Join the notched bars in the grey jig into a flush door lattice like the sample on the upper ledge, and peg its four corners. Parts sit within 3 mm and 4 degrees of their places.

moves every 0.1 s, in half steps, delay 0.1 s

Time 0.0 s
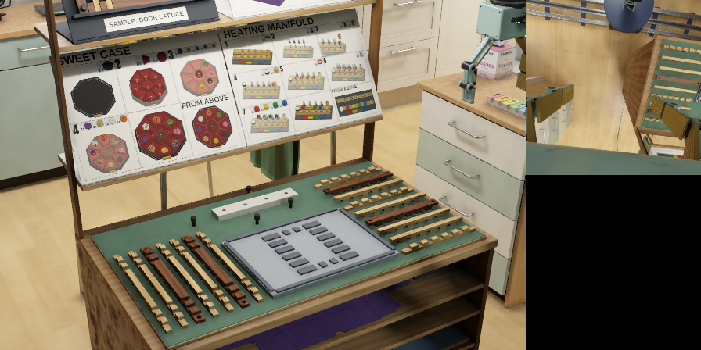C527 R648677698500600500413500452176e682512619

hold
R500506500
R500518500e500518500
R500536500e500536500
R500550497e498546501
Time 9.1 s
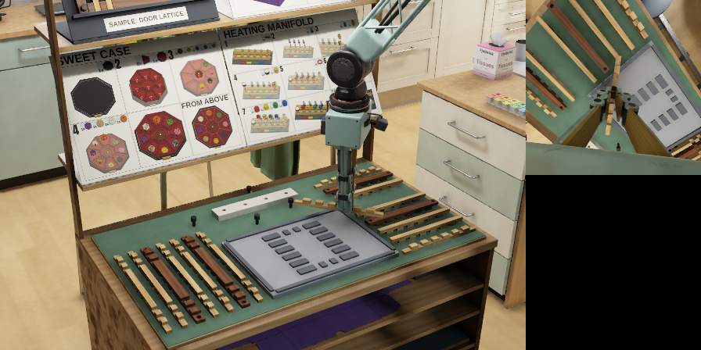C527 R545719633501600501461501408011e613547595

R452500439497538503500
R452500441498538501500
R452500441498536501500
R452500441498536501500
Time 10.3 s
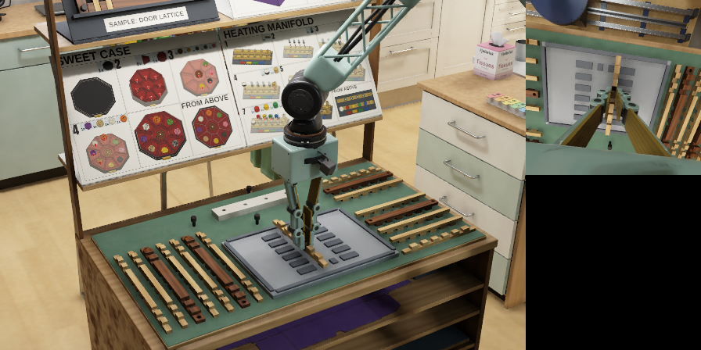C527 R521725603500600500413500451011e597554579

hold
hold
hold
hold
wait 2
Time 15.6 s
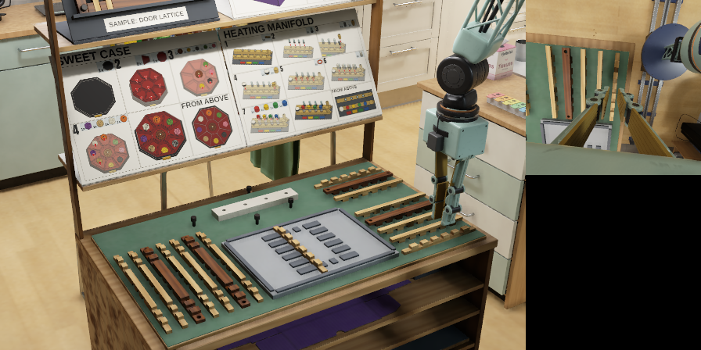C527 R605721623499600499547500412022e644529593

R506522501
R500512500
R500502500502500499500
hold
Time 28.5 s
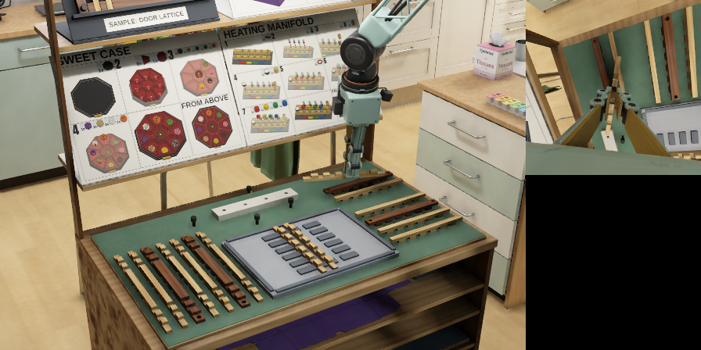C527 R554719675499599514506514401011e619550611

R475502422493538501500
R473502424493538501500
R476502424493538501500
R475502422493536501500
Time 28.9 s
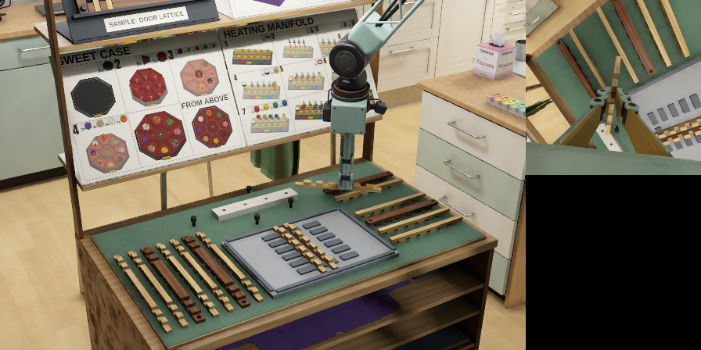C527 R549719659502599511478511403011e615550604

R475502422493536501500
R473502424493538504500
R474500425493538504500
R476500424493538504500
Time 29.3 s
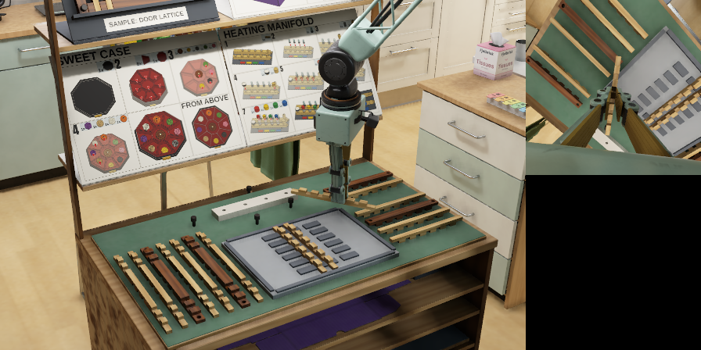C527 R543719643503600507452508413011e611549596

R475500422493538504500
R473500424494538502500
R473500424494538505500
R473502424494538505500
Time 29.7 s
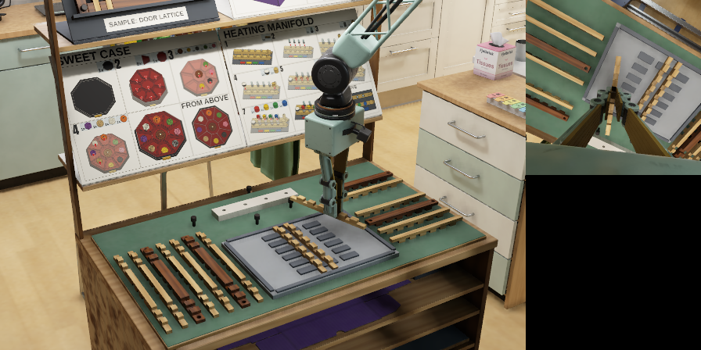C527 R538719626503600504429505430011e609548588

R476504427494536505500
R477510431495532504500
R484522456497522503500
R493530482
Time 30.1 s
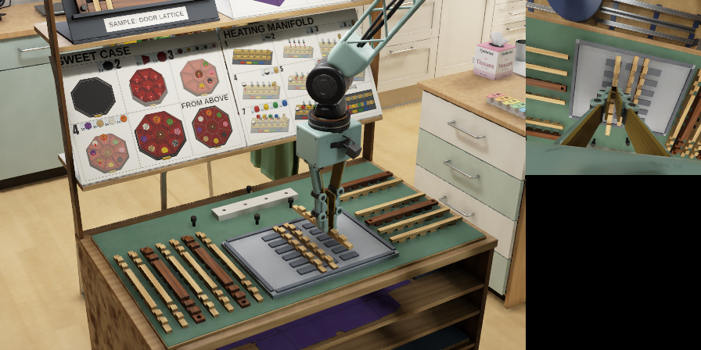C527 R533721611501600502413502450011e605548582

R499526498
R502512499497500503500
hold
R501500502
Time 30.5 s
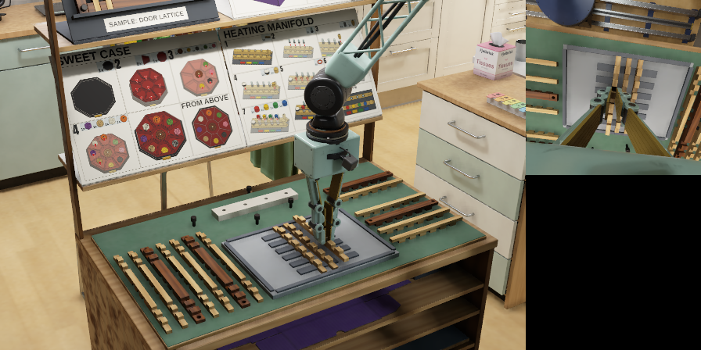C527 R533725610500600500412500452011e604550583

hold
hold
hold
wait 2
R500506500
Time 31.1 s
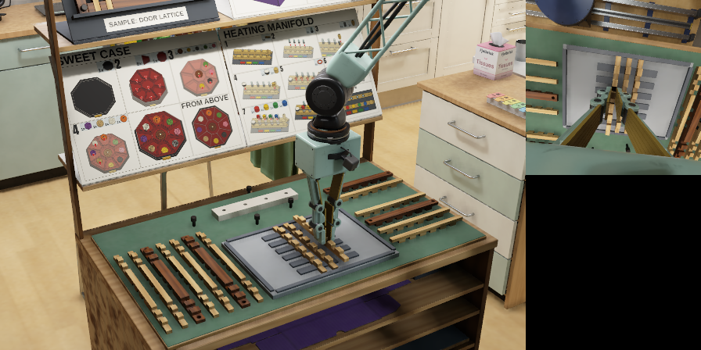C527 R533725610500600500413500452011e604550583

R500512500
R500516500
R500516500
R500510500
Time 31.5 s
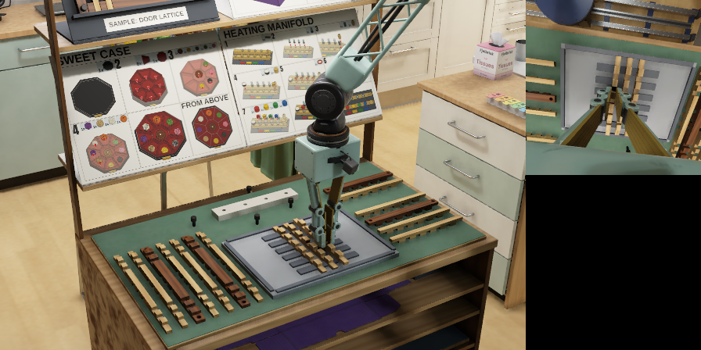C527 R533728610500600500413500452011e602552584

R500506500
hold
hold
R500504500500500500510
R500504500500500500506
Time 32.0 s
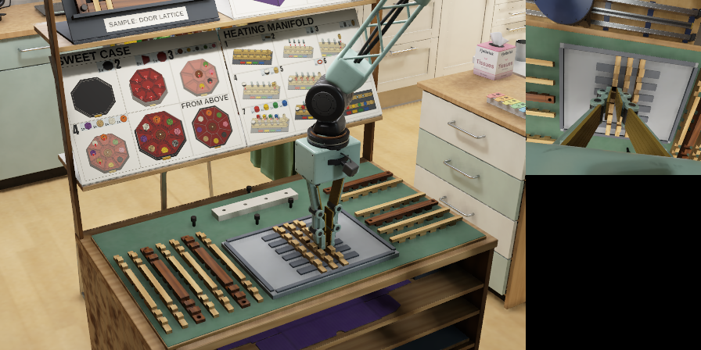C527 R533728610500600500413500452011e602552584

hold
hold
hold
hold
R492466496
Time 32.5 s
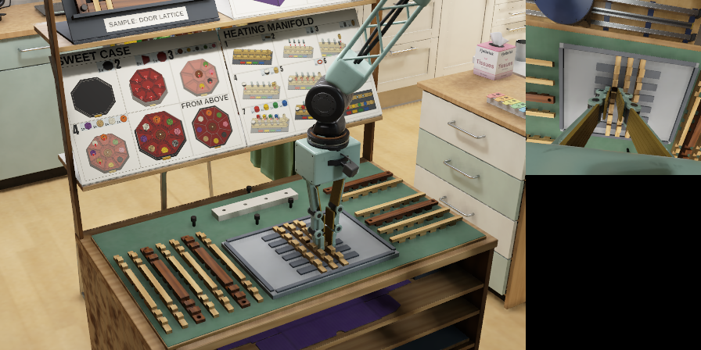C527 R533729610500600500413500452017e602552584

R481436490
R457442473
R427478459
R410500450
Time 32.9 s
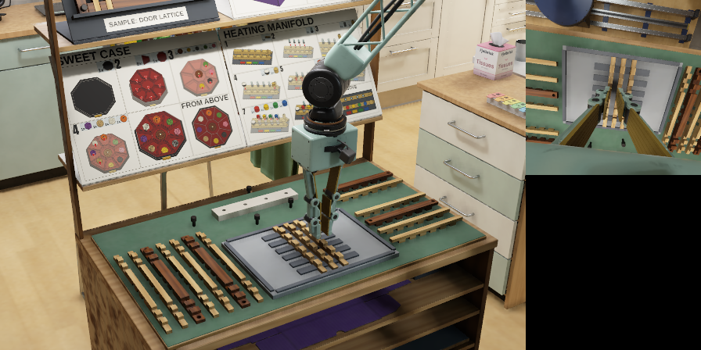C527 R527719607499600500412500452017e603550579

R411498449
R411500449
R410502447
R411500449
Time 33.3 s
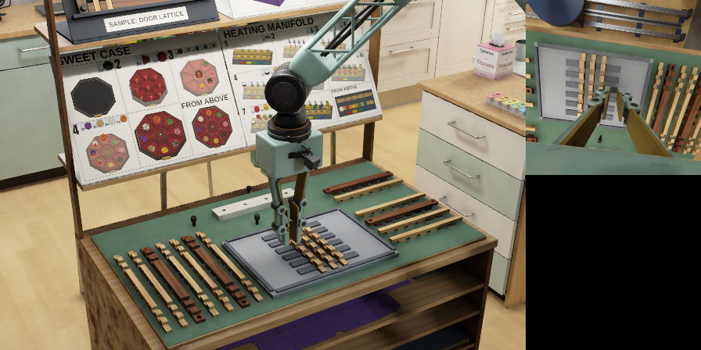C527 R508719596501600500412501452017e592558573

R412502450
R416506452
R426516457
R451524473
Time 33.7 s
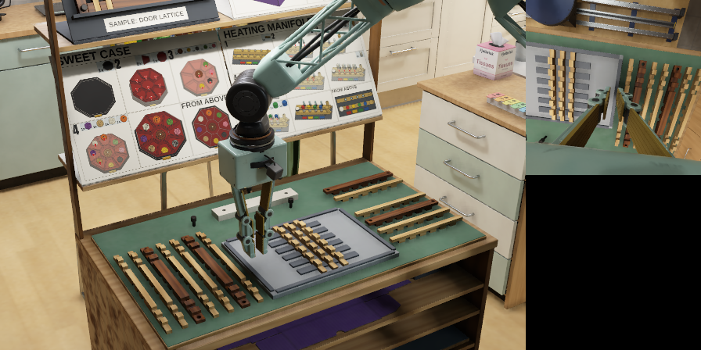C527 R490719586502600501412502452017e582567567

R477528488
R496520498
R500508500
hold
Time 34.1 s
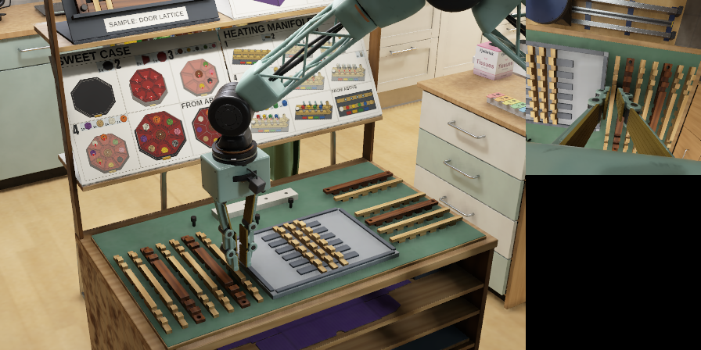C527 R485724583501600500413501452017e579570567

hold
hold
R502522499
R502540499
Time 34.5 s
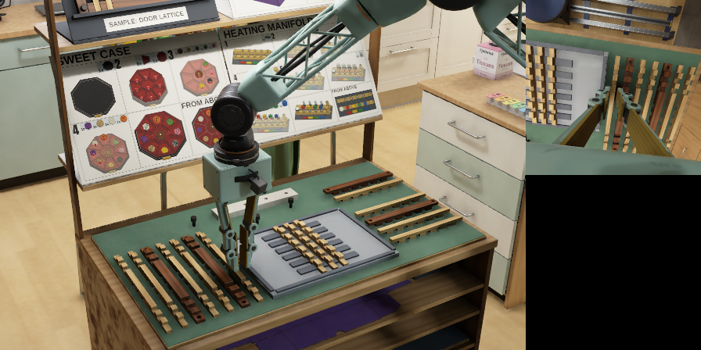C527 R485724583500600500413500452017e579571567

R500542500
R501526502
hold
R500504500
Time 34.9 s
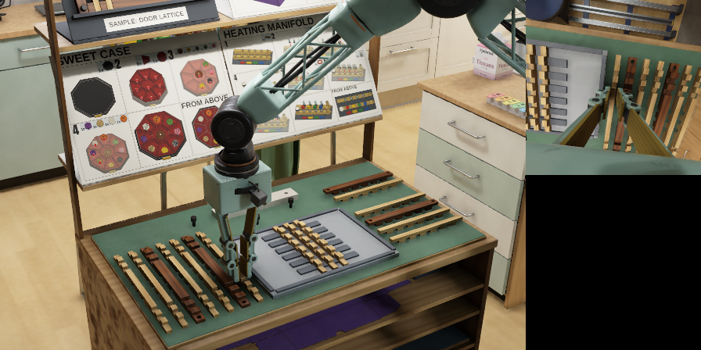C527 R486731583500600500413500452017e577574567

hold
R500500500500500500483
hold
hold
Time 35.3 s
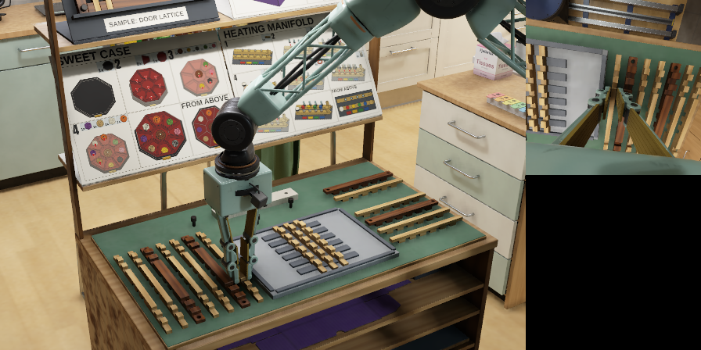C527 R486732583500600500413500452016e577574567

hold
hold
hold
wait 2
R501460502500498500500
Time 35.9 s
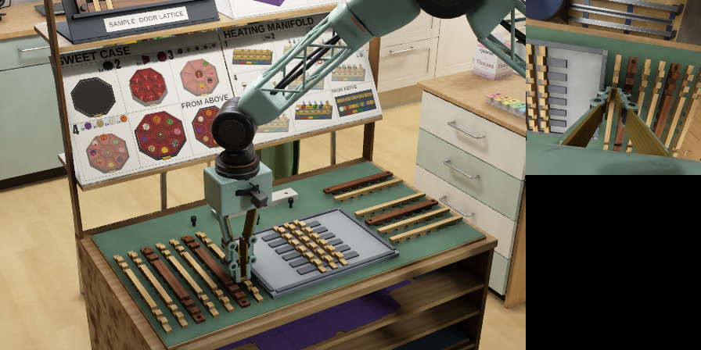C527 R486731583500600500413500452011e577574567

R505424506500494500500
R519426520500482500500
R531468534499470498500
R539494541499464498500
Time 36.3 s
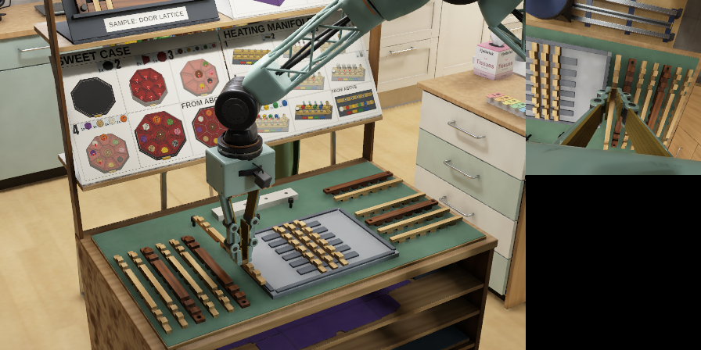C527 R488720586499600500417499444011e584566569

R539496541500462497500
R537500542502462499500
R537504542500464497500
R539500541502464499500
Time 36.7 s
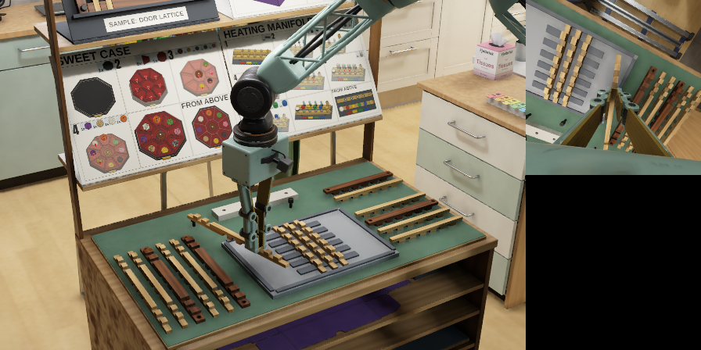C527 R496719595499600500436499423011e588562574

R539498541502464499500
R539500541502462499500
R539502541502462499500
R539500541502464499500
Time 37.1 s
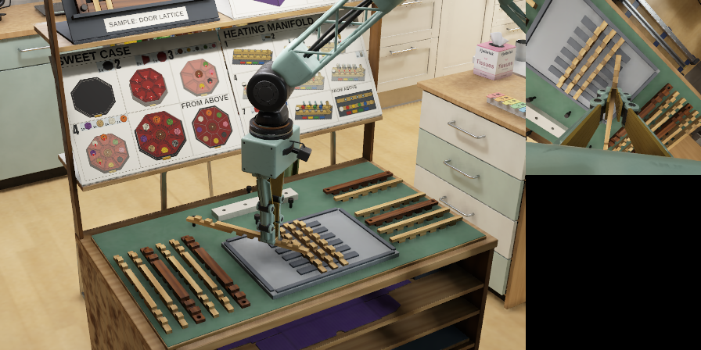C527 R504719603499600500460499408011e592559579

R539498541502464499500
R537500542502464499500
R537502539500462497500
R537500539500462497500
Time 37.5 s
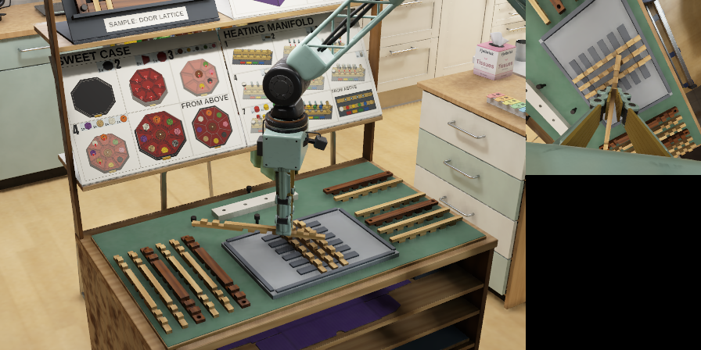C527 R512720612499600500487500401011e597556584

R537500542502464499500
R537500542502464499500
R537500542502464499500
R537498539502464499500
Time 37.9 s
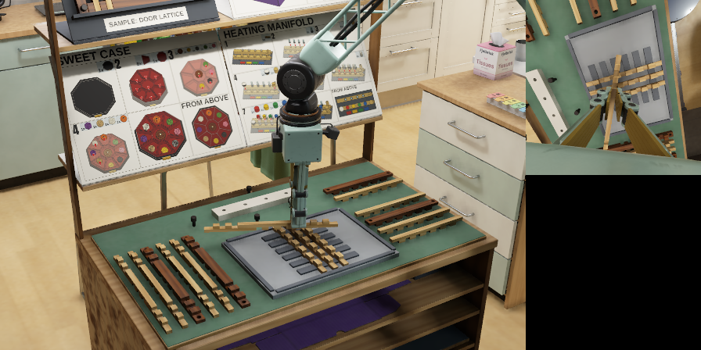C527 R520720621500600500515500401011e601554589

R537500539502464499500
R537502539502464499500
R533506537500466500500
R524514526500476500500
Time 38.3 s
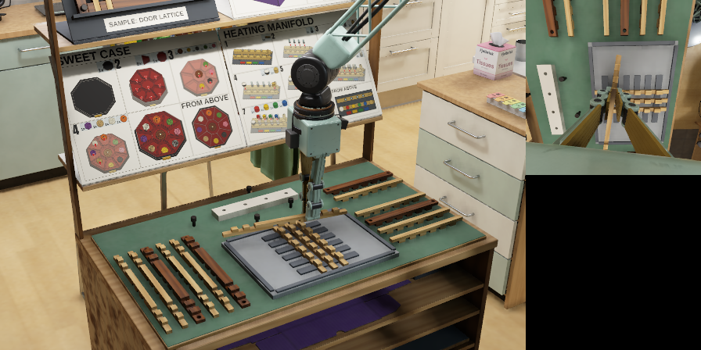C527 R528720629500600500541500409011e605553594

R514522514502488499500
R505520506
R501510502
R500500500500500500500
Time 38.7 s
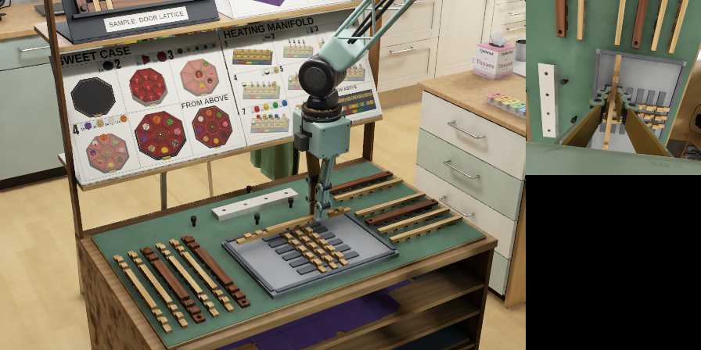C527 R531724632500600500548500412011e604554595

hold
R500500500
hold
hold
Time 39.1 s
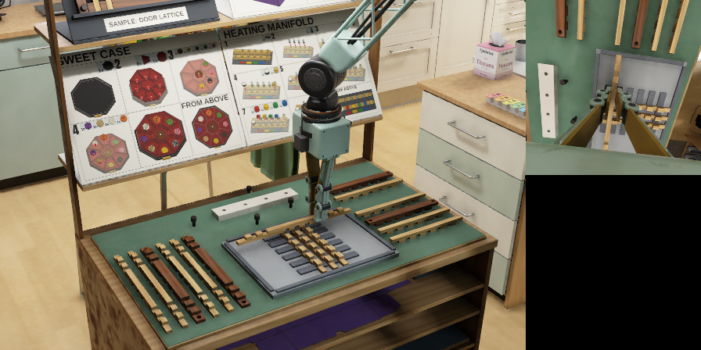C527 R531724632500600500548500412011e604554595

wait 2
R499504498
R499508498
R498514501
R500518500
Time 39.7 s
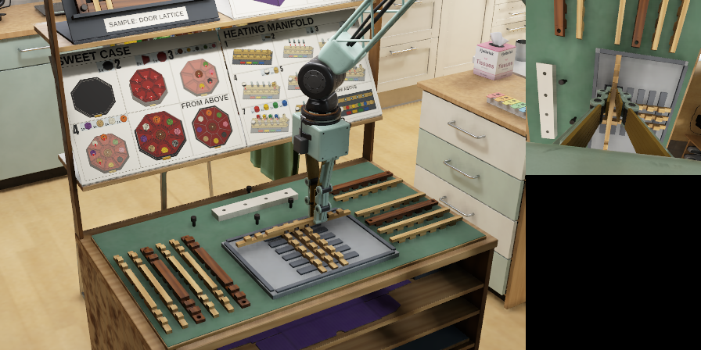C527 R531725632500600500548500412011e603555596

R500518500
R500516500
R500512500
R500508500
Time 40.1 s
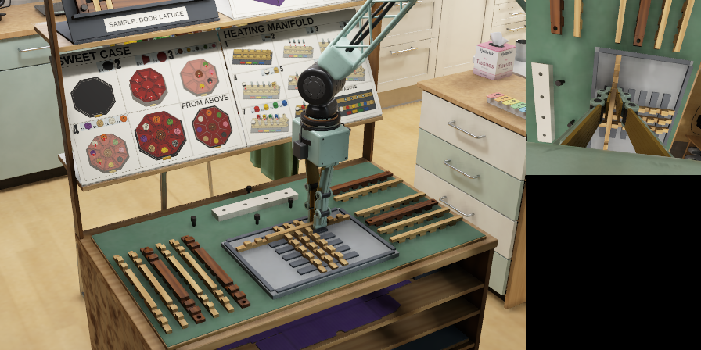C527 R530728632500600500548500412011e602557597

hold
hold
R500504500500500500510
R500504500500500500507
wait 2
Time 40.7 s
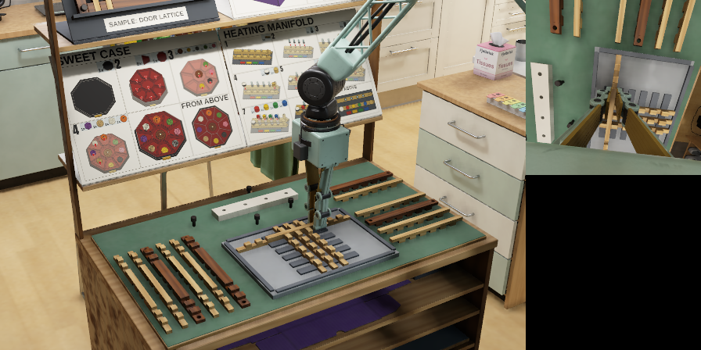C527 R530729632500600500548500413018e602557597

hold
hold
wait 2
R495466494500504500500
R489436486500510500500
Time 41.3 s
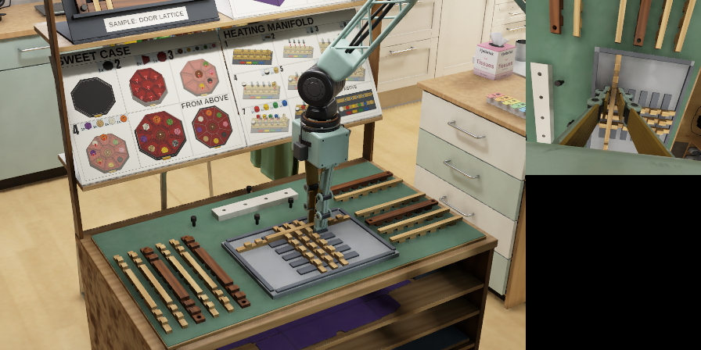C527 R530727632500600500548500412018e603556596

R476440474500522500500
R461476465500532500500
R454500457499536498500
R456500453499538498508
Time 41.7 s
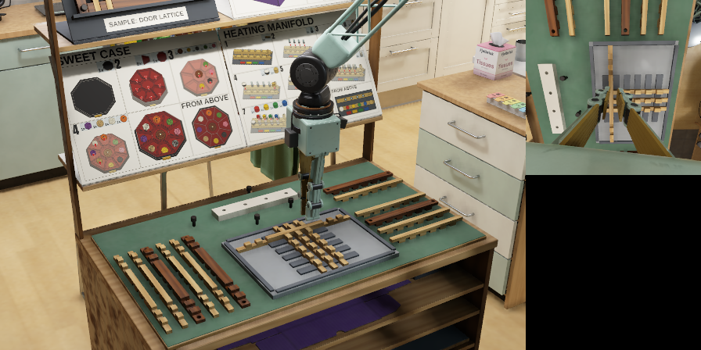C527 R523719624500600500529500404018e602554590

R456500456500538500500
R456500456500536500500
R456498456498536501500
R457500458498536501500
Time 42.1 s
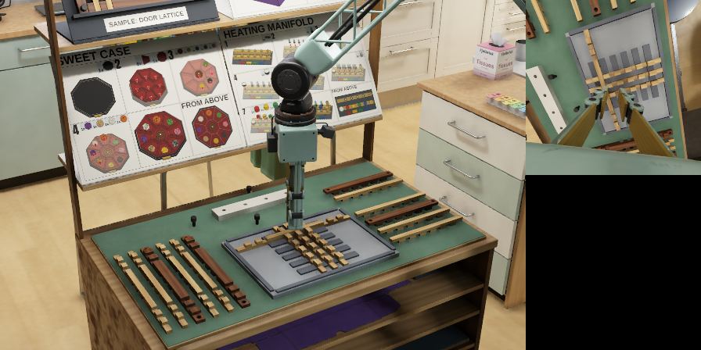C527 R514719615501600500501500400026e597557585

R456500456500536503500
R457500455500536503500
R456500456498536501500
R457500458498536501500
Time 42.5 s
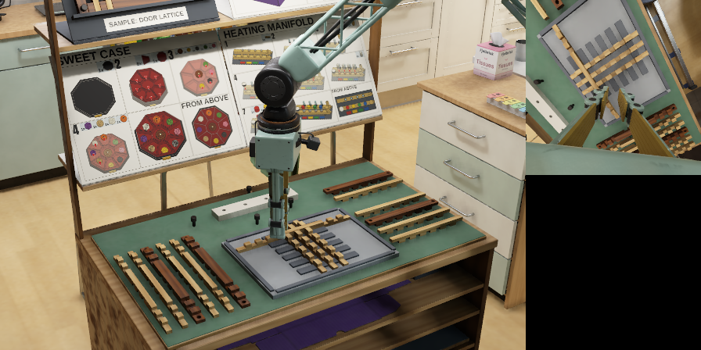C527 R505719606501600500474501403026e592560579

R456500456500538503500
R457500455500536503500
R456498456498536501500
R457500458498536501500
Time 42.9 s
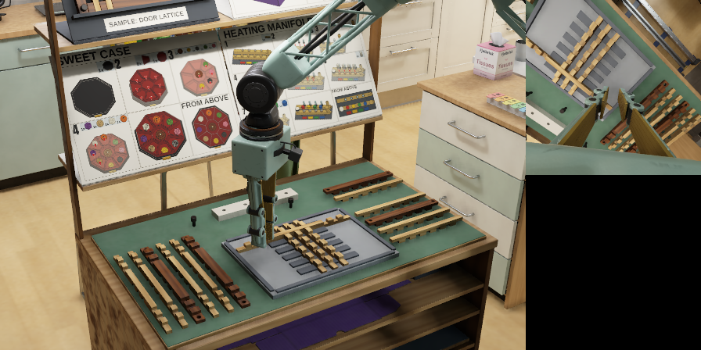C527 R496719596501600500449501414026e587563574

R457500458498536501500
R456500456500536503500
R456502456500536503500
R457500455500536503500
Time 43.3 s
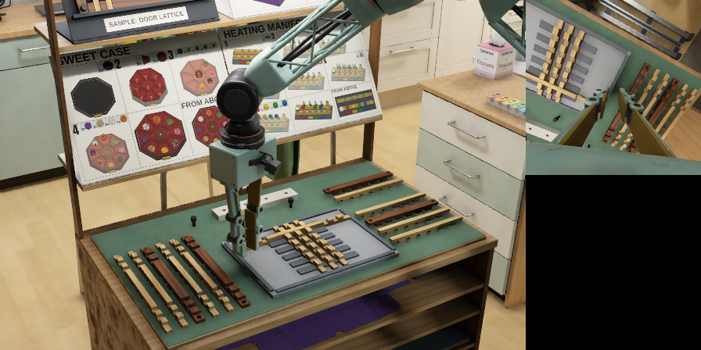C527 R486718587501600500427501432026e582567569

R457506458498536501500
R461512462498534501500
R473520473498522501500
R486528486500510503500
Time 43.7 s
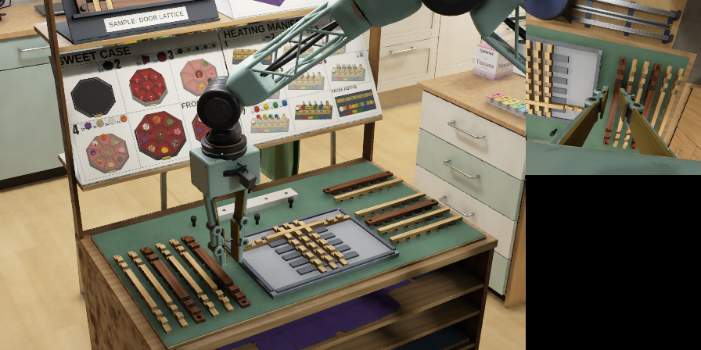C527 R479721579501600500413501450026e577573565

R495524497500504503500
R500510500
hold
R500500500
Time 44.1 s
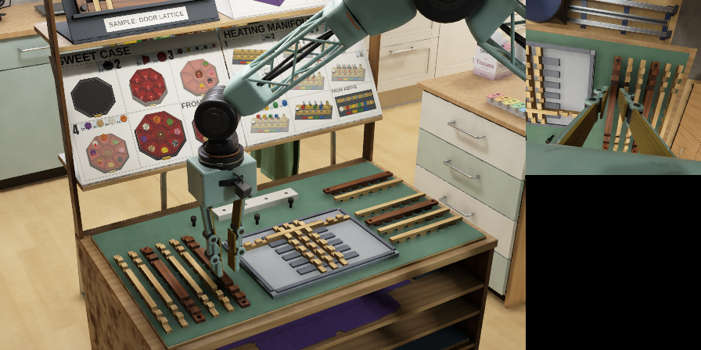C527 R478724579500600500412500452026e576574564

hold
hold
hold
R500520500
R500538500
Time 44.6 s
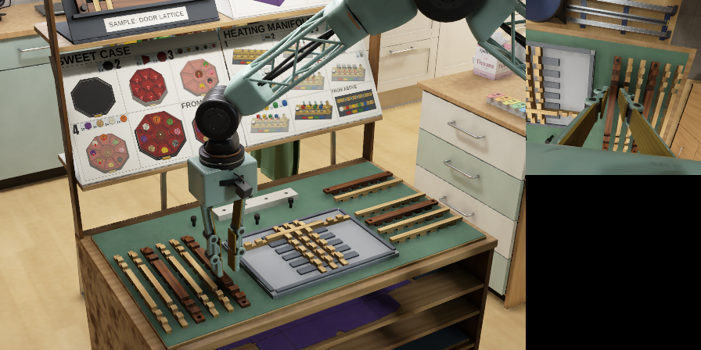C527 R478725579500600500412500452026e575575564

R500542500
R500526500
R500510500
hold
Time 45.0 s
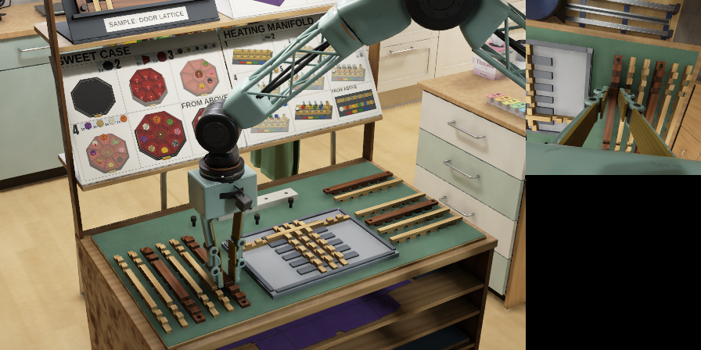C527 R478731579500600500412500452026e573578565

hold
R500500500500500500474
hold
hold
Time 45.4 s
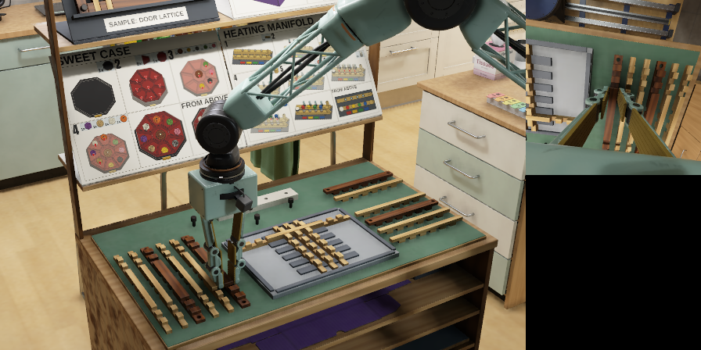C527 R478731579500600500412500452020e573578565

hold
hold
hold
R501460502500498500500
R506424508500494500500
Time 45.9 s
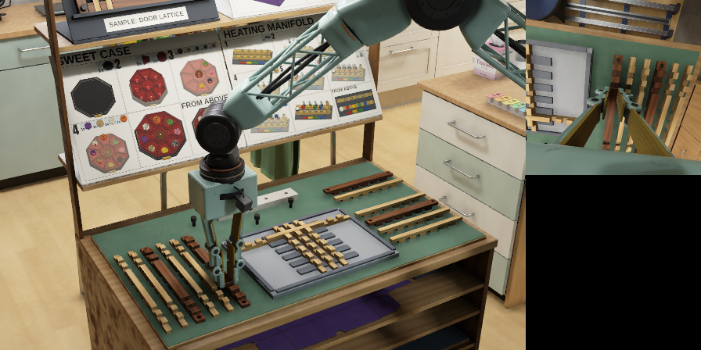C527 R478731579500600500413500451019e574576565

R520426525500482500500
R532466541499470498500
R539494551497464497500
R542496551500464497500
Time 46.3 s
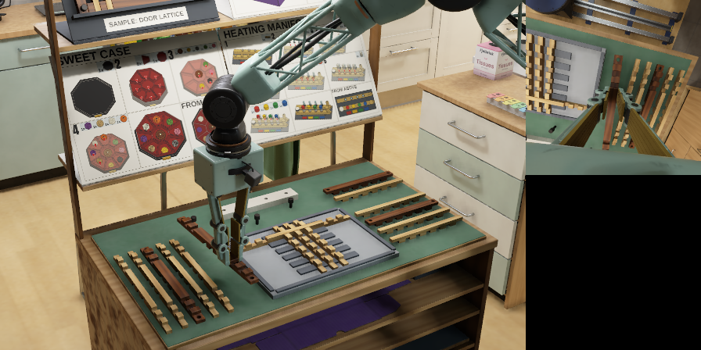C527 R483719585499600500422499438019e581569569

R542500551502462499500
R542502551502462499500
R540500552502464499500
R539498551502464499500
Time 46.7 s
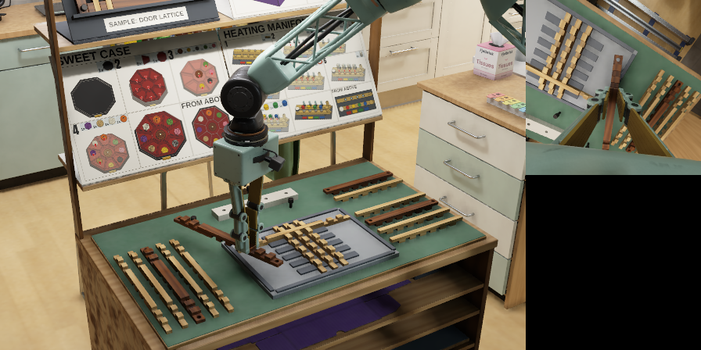C527 R491719596499600499442499419019e586565575

R540500552502462499500
R540502552502462499500
R540502552502464499500
R541498549502464499500
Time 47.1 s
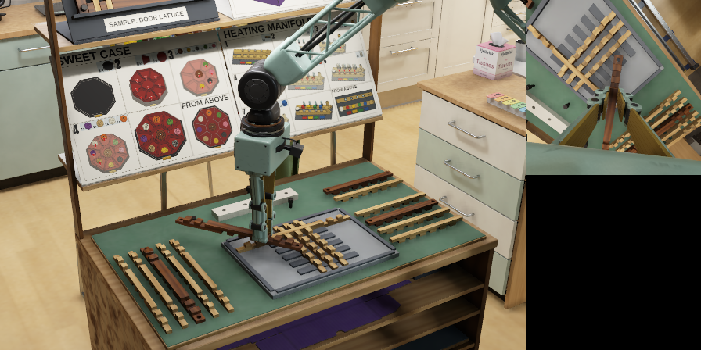C527 R500719607499600499467499406019e590562581

R541498549502464499500
R539500551502464499500
R540502552502464499500
R542500551502462499500
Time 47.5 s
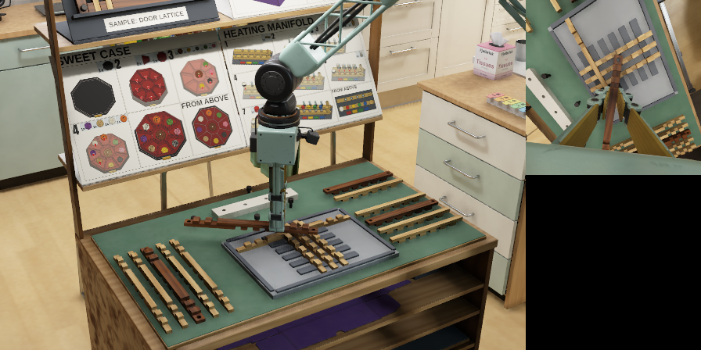C527 R509719617499600500494499400019e595559587

R542498551502462499500
R539500551502464499500
R539500551502464499500
R541500549502464499500
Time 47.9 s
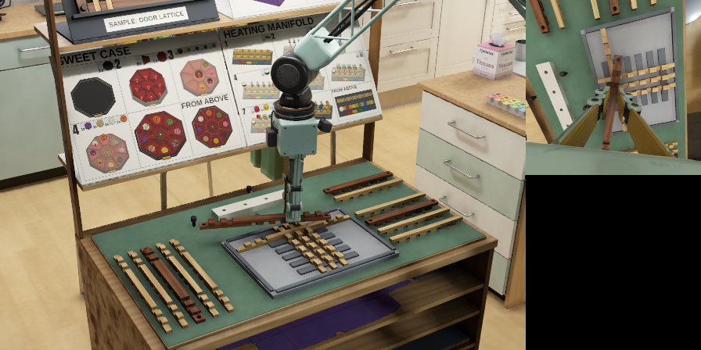C527 R517719628499600499521500402019e600557593

R541500549502464499500
R535504546502468499500
R525514534502476499500
R514524517502488499500
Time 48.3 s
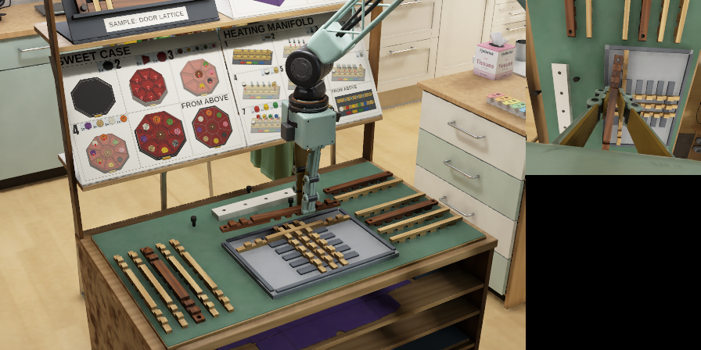C527 R525720638499600499545500411019e603556599

R505520506502496499500
R501510502
hold
hold
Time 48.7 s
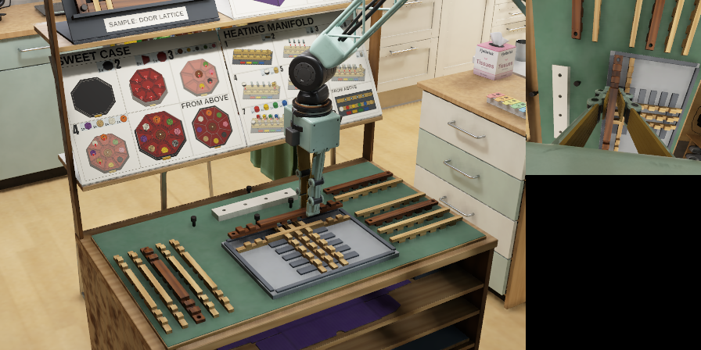C527 R526723640500600500548500413019e602558600

hold
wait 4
R500504500
R500510500
R500516500
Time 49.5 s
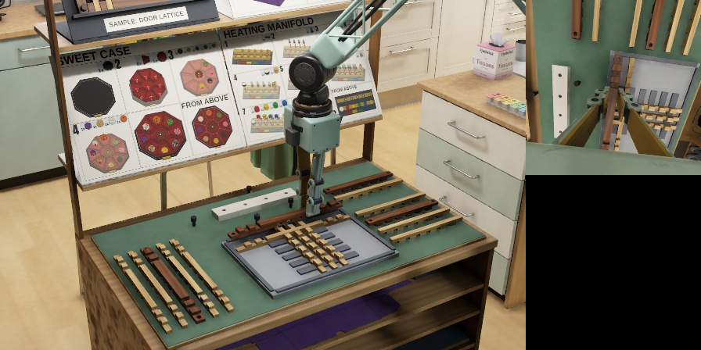C527 R526724640500600500548500412019e602558600

R500518500
R500516500
R500516500
R500512500
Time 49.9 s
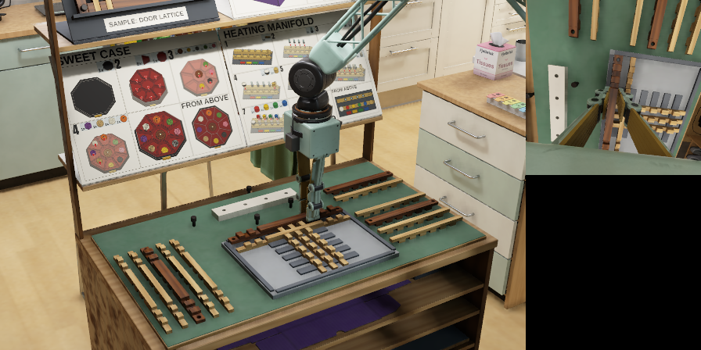C527 R526727640500600500548500412019e600560601

hold
R500504500
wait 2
R500504500500500500510
R500504500500500500507
